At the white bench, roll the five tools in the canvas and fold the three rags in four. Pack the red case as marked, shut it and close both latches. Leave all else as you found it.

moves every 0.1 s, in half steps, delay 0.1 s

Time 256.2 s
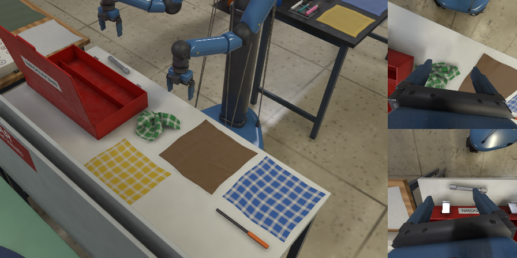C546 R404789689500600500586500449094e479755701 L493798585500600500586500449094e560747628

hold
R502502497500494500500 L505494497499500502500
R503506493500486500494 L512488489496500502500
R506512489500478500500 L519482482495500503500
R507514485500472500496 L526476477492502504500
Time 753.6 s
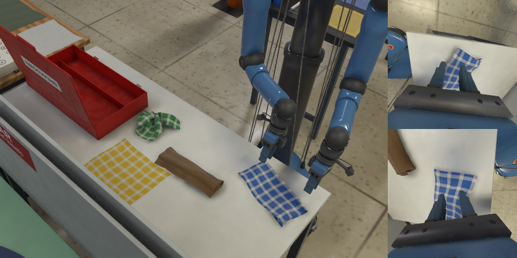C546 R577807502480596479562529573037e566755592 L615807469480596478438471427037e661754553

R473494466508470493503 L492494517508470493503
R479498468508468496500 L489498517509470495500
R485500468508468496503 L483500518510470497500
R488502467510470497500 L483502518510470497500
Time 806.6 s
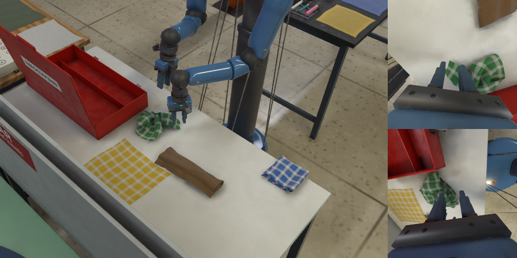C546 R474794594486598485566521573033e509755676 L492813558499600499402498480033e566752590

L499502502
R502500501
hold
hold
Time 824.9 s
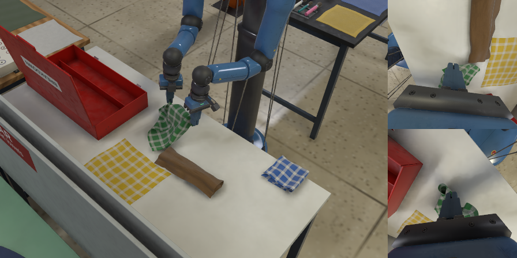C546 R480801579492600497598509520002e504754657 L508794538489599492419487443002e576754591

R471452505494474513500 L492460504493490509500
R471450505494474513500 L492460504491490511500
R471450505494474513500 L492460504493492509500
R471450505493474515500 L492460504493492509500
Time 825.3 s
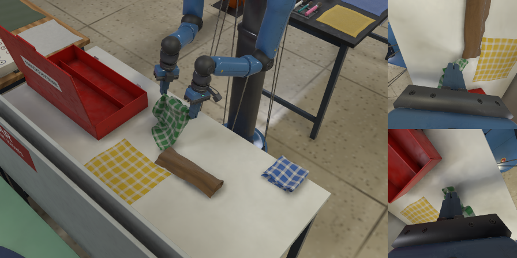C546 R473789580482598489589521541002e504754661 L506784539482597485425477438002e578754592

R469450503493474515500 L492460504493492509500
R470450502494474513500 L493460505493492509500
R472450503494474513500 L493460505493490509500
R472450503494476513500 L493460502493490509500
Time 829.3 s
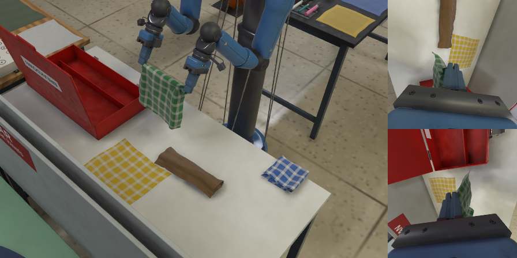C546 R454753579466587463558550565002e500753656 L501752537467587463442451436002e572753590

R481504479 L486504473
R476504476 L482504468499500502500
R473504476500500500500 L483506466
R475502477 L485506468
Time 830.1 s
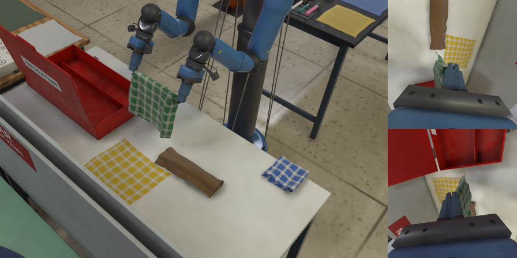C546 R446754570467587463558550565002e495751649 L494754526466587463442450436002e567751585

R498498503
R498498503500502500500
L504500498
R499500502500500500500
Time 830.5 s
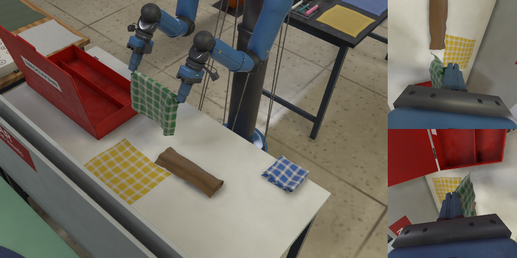C546 R446754570467587463558550564002e495751648 L494754526466587463442450436002e567751585

hold
hold
R499500504
hold
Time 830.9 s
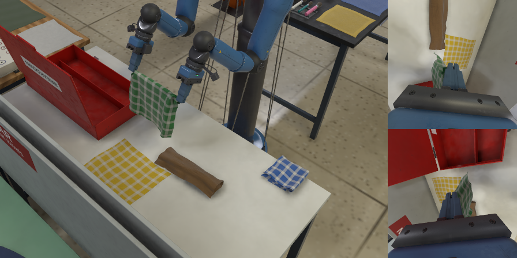C546 R446754570467587463558550565002e495751648 L494755526466587463442450436002e567751585

hold
hold
hold
hold
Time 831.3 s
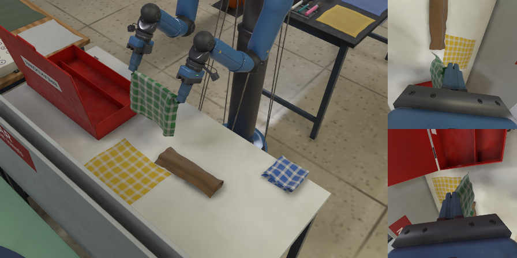C546 R446754570467587463558550565002e495751649 L494755526466587463442450436002e567751585

hold
hold
hold
hold
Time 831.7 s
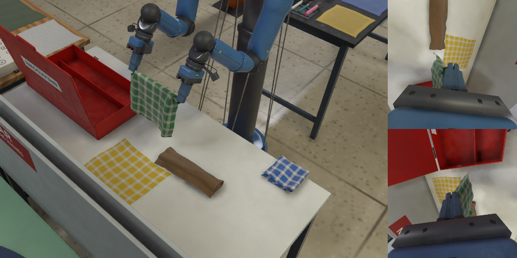C546 R446754570467587463558550565002e495751649 L494755526466587463442450436002e567751585

hold
hold
hold
hold
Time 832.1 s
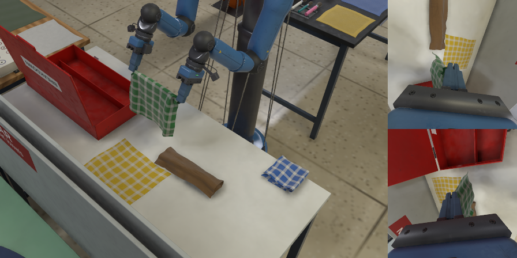C546 R446754570467587463558550565002e495751649 L494755526466587463442450436002e567751585

hold
hold
hold
hold
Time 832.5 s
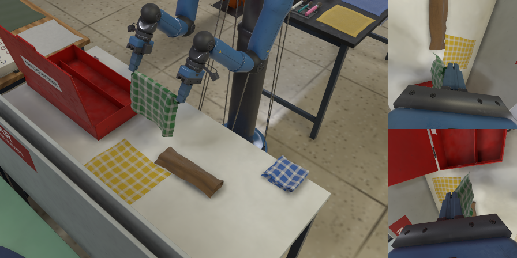C546 R446754570467587463558550565002e495751649 L494755526466587463442450436002e567751585

hold
hold
hold
hold
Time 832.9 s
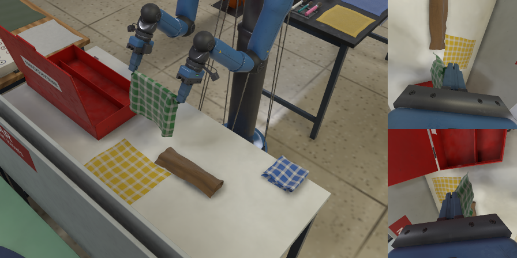C546 R446754570467587463558550565002e495751649 L494755526466587463442450436002e567751585

hold
hold
hold
hold
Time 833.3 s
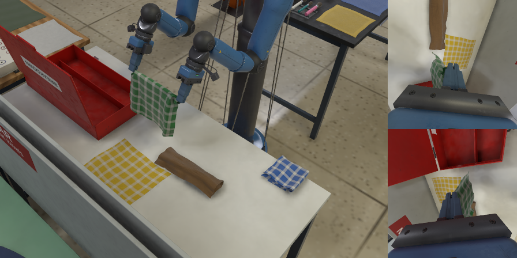C546 R446754570467587463558550565002e495751649 L494755526466587463442450436002e567751585

hold
hold
hold
hold
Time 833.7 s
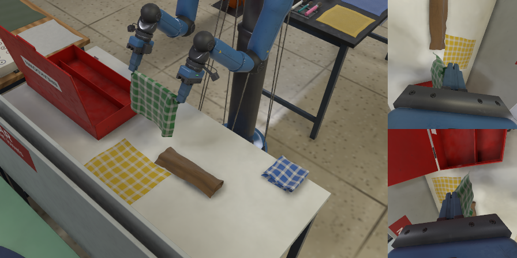C546 R446754570467587463558550565002e495751649 L494755526466587463442450436002e567751585

hold
R494512498 L499512494501498498500
R492526494503502500500 L495524491502498497500
R495538496504502498500 L497536495502498497500
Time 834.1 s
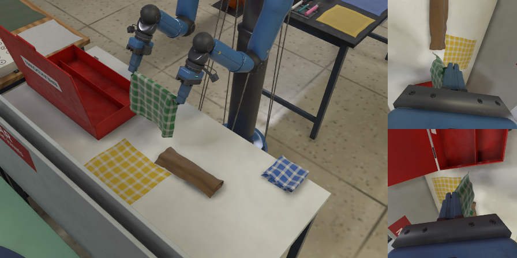C546 R445756569467587463558549565002e495751649 L494756526467587464442451435002e567751585

R500546503504500498500 L503544502502498497500
R512548514504500498500 L513546513502498497500
R518544525504500498500 L521544522502500497500
R523542532504500498500 L529542528502500497500
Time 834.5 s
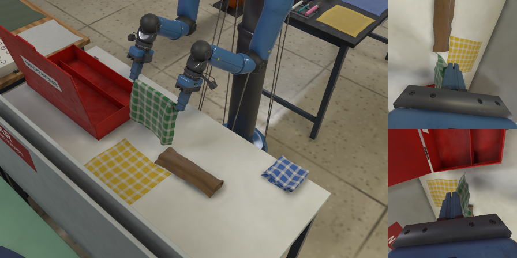C546 R446766570469589466559546566002e497752652 L495766527469589466441454433002e569752587

R528540532502500497500 L532540531502500497500
R528540532502500497500 L530540529504500495500
R527540534505500497500 L530540529504498495500
R525540533 L529540531502498497500
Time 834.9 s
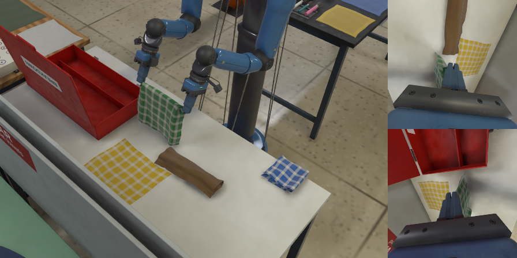C546 R452775577471590468560543567002e502754660 L501775533471590468440457433002e577754592

R525540533504502498500 L529540531502500497500
R527538534504502498500 L530538529502500497500
R529538534504500498500 L530538529502500497500
R528540532 L530540529
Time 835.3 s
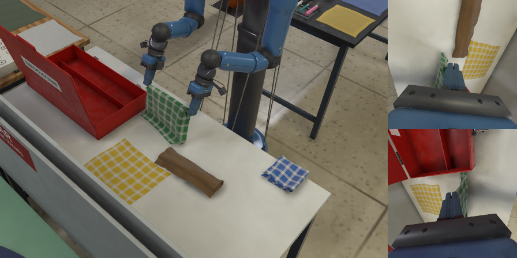C546 R458784584473592470561540568002e506755669 L507784540473592470439460432002e585755598

R525540533501500498500 L529540531501500498500
R525538533502500497500 L529538531502500497500
R528538532 L530538529
R528540532503500500500 L530540529501498498500
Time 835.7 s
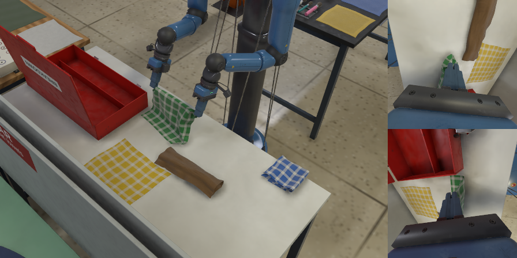C546 R464792590475592471562538569002e510755678 L513792547475593472438462431002e593755603

R527540534503500500500 L529540531501498498500
R527540534504500498500 L529540531502500497500
R527540534 L530540529
R526540531501500498500 L530540529501500498500
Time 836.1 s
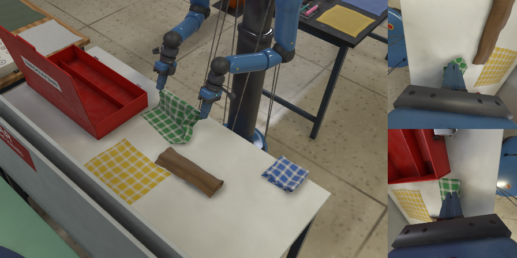C546 R470801597476593473562536569002e513754686 L519801553476593473438464430002e601754607

R528540532502500497500 L529540531502500497500
R527540534 L529538531
R527538534504500498500 L532538531502500497500
R528538535504500498500 L532538531502500497500
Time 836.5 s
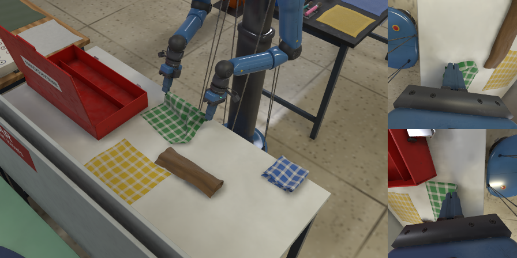C546 R476810604477594474563534570002e515752694 L525810560477594474437466430002e609752610

R528538535504500498500 L531538532504500495500
R528538535505500497500 L531538532504500495500
R528536535 L532538531502500497500
R528534532502500497500 L532534531502500497500
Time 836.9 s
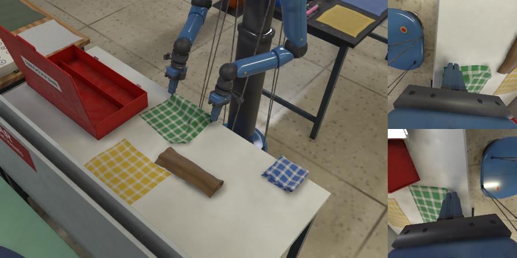C546 R482818611479595477563531571002e515750700 L531818567480595477437469429002e615750611

R526530531 L530528529
R522522527 L524522524
R515516522 L521516519
R507508513 L512508510
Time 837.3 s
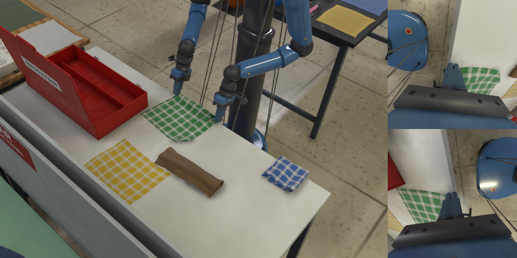C546 R488824616480595477564530571002e515748705 L536824573480595478436470429002e620748611

R502502507
hold
hold
R492484494 L493484492
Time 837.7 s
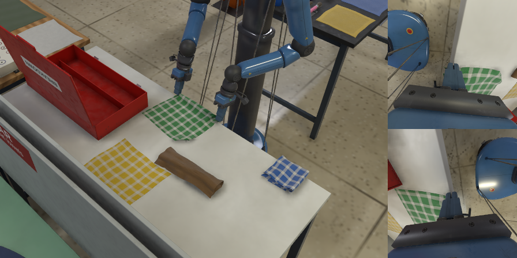C546 R488825617480595477564530571002e514748707 L537825574480596478436470429002e622748611

R484466482500500503500 L485466483
R477452474 L479452475497500500500
R472442468500502503500 L474442469496500502500
R469440465499502502500 L469438465498500503500
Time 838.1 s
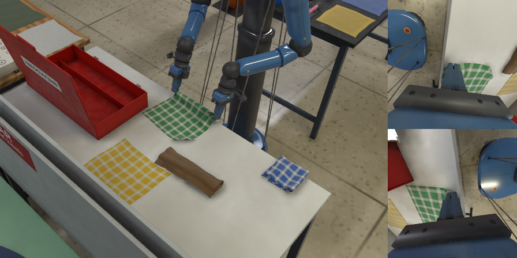C546 R485817613479595477563531571002e515749704 L533817570480595477436469429002e619749611

R469442462498500503500 L467440464498500503500
R467442461498500503500 L467444461496500502500
R464444461498500503500 L466446460496500502500
R463446460496500505500 L464446458496498502500
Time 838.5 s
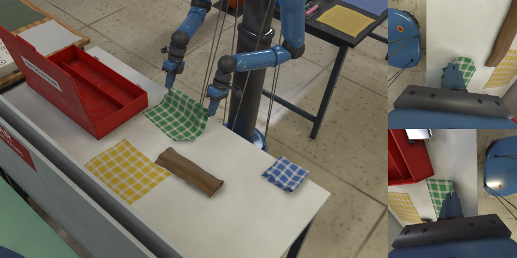C546 R478803604478594475563533570002e515751696 L526804561477594475437466430002e612751611

R464446458496500505500 L464446458496498502500
R464446458498500503500 L466446460498500503500
R463446460498500503500 L466444460498500503500
R464446461496500505500 L466446460495500503500
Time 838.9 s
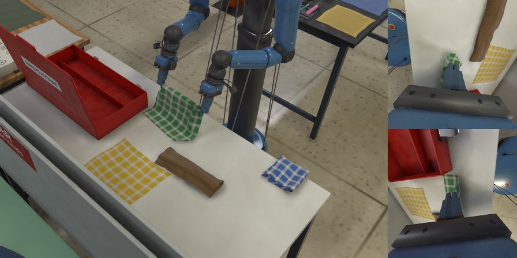C546 R470791595475593473562537569002e513754685 L518791552475593473438463431002e601754607

R463446460 L464446458
R462448457498500503500 L464448458498500503500
R462450457496500505500 L462450457496500505500
R461452456496500505500 L461452453495500503500
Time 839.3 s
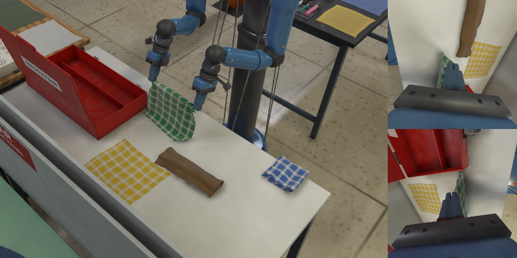C546 R461780586473592470561540568002e508755673 L509780543473592470439460432002e590755601

R459454455495500503500 L461454453495500503500
R461458456495500503500 L462458457495500503500
R464462461 L466460460
R471468469498500503500 L472468468498500503500
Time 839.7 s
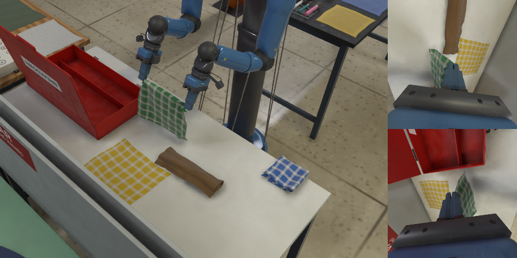C546 R453770576470590467560544567002e502754660 L500770533471590467440456433002e578754593

R479476475 L479476475498500503500
R489486488 L490486487
hold
hold
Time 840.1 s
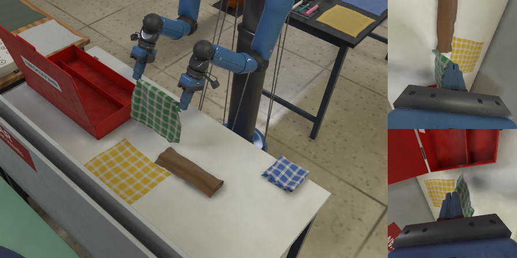C546 R449766571470589467560545566002e498752653 L496766528470589466440455434002e571753588

hold
hold
hold
hold
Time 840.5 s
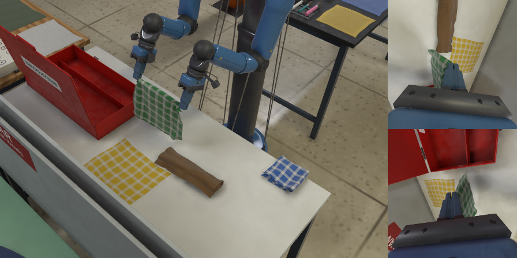C546 R449766572470589467560545566002e498753653 L497765529469589466440454434002e572753588

hold
R500498500
hold
hold
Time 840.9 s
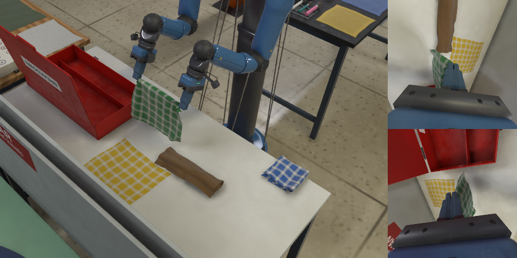C546 R449765571470589467560545566002e498752653 L497766529469589466440454434002e572753588

hold
hold
hold
hold
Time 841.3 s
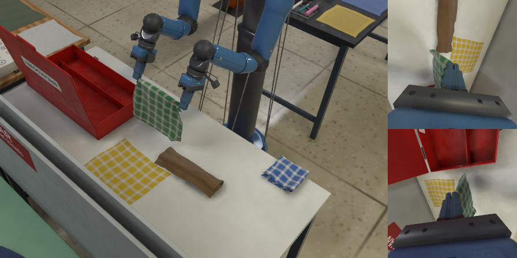C546 R449765571470589467560545566002e498752653 L497766529469589466440454434002e572753588

hold
hold
hold
hold
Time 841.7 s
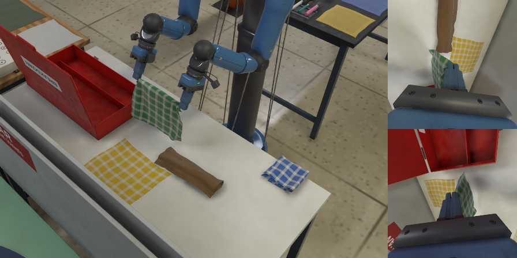C546 R449765571470589467560545566002e498752653 L497766529469589466440454434002e572753588

hold
hold
hold
hold
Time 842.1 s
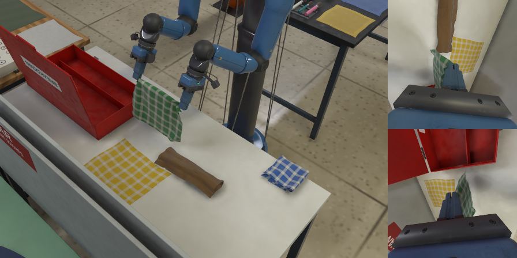C546 R449765571470589467560545566002e498752653 L497766529469589466440454434002e572753588

hold
R499494494499500502500 L501492493
R500486487 L500484484499500502500
R499478479498500503500 L499478479
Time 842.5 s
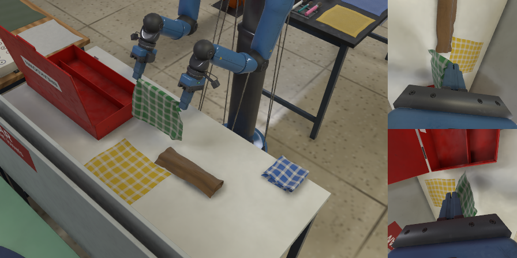C546 R449765571469589466559546566002e498752653 L497764528469589466441454434002e571753588

R500474474 L499476476497500500500
R498476473499500502500 L496476473496498502500
R495478471496500502500 L494480472
R490488471 L491488470498500503500
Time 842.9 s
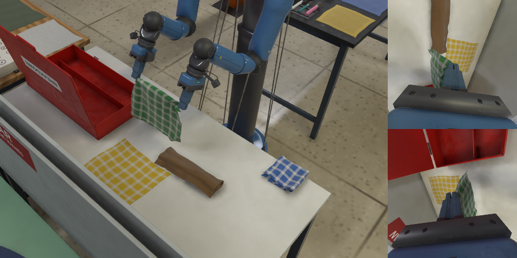C546 R448759565468588465559548565002e496751647 L496759522469588464442452434002e568751585

R485498470499500502500 L487498469
R482504468499500502500 L483504466
R484506469 L484506469497500500500
R489516478 L489516478
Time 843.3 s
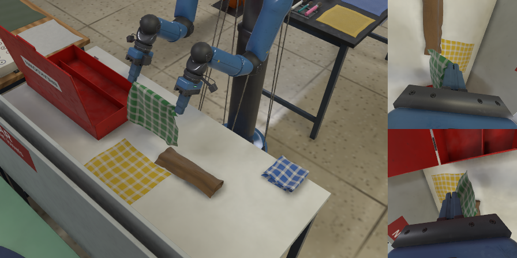C546 R445759558467587464558549565002e494749642 L493759515467587464442451435002e565750580

R496526492 L497524490500500500500
R505524507501500498500 L508524506503500500500
R515516517 L515518517502500497500
R520510523501500498500 L520510523
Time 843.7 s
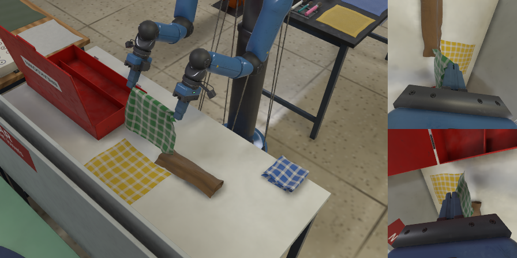C546 R445764556468588464559548565002e494749642 L493764514468588464441452435002e565750580

R524508527 L524506527501500498500
R526508528503500500500 L526508528503500500500
R524510527 L524510527
R523512526502500497500 L524512524501500498500
